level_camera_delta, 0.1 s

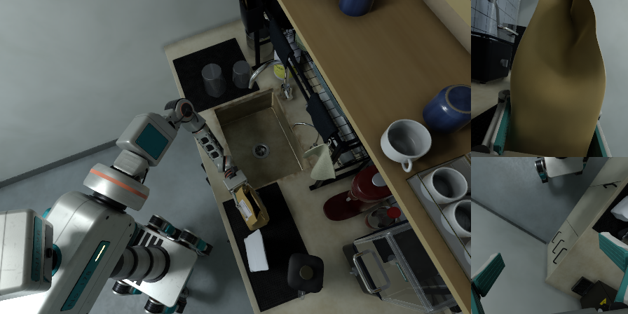R -333 702 -328, 0 100 1, 42 -1 91, 144. L -49 1216 231, 50 -16 -85, -86 0 -51, 68. Camera 2186, -9 93 36, 99 10 0

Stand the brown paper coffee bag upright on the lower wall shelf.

R500500500500500500501 L500478501499500499492
